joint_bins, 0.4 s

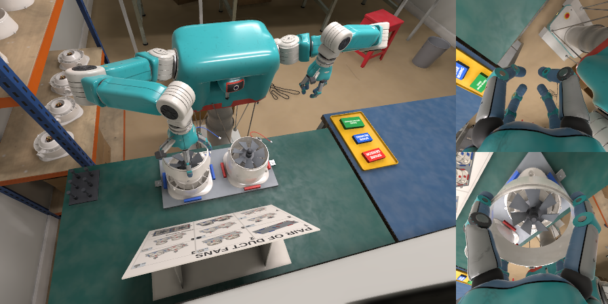R joints 111 68 -74 96 -66 102 56, 470 -249 182, 0 0 -100, -100 2 0, 126, tips 0 -76 121, 75 0 121, 0 74 122, -74 0 122. L joints 104 86 -53 131 -52 102 -18, 303 265 180, 1 -1 -100, -6 -100 1, 31, tips 0 22 123, 22 0 123, 0 -22 123, -22 0 123. Torso joints 266. Base. Camera 846 -262 764, -50 20 -84, 28 96 6

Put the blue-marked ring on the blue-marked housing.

125 129 127 132 127 125 130 245 129 129 128 127 127 128 128 129 128 128 127 128 128 128 128 128 128 128 128 62 128 128 128 128 128 128 128 128 128 128 128 128 128 128 128 128
